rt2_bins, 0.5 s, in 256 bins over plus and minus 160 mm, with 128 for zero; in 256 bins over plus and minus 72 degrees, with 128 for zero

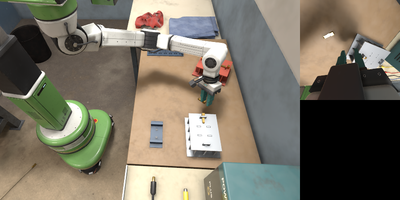R 901 12 107, 10 -24 -97, 66 -71 24, 28. Base. Camera 738 -501 823, -12 55 -83, 98 18 -3

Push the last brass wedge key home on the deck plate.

0 134 148 122 146 111 72 179 128 128 128
